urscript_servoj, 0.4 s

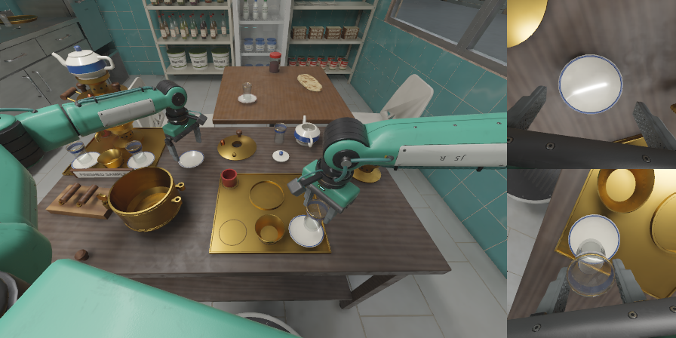R joints 106 28 -105 122 -82 77 -52, 440 -57 848, 1 -1 -100, 60 80 0, 53. L joints 85 58 -90 89 88 -86 106, 627 412 787, 0 0 -100, -97 25 0, 110. Torso joints 486. Base. Head 15 46. Camera 133 24 1278, 67 18 -72, 26 -96 0
servoj([1.8444, 0.4840, -1.8250, 2.1222, -1.4392, 1.3477, -0.9097]) # right
rq_move(133) # right
servoj([1.4891, 1.0200, -1.5766, 1.5505, 1.5274, -1.4928, 1.8483]) # left
rq_move(0) # left
set_torso([0.486])
set_base([0.000, 0.000, 0.0000])
set_head([0.2666, 0.8005])

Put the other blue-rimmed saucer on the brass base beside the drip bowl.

servoj([1.8179, 0.4584, -1.8436, 2.1159, -1.4743, 1.3248, -0.9037]) # right
rq_move(152) # right
set_base([0.000, 0.000, 0.0001])
